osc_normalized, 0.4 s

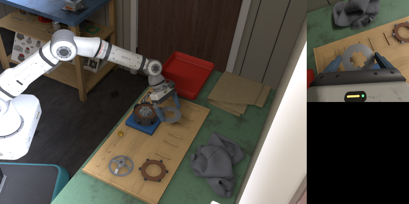R 803 33 113, 41 -34 -85, -66 -76 -1, 104. Base. Camera 683 -1056 1188, 3 73 -68, 100 1 5

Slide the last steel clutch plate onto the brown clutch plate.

[-0.458, 0.179, 0.137, -0.003, 0.005, 0.265, -0.82, 0.000, 0.000, 0.000]
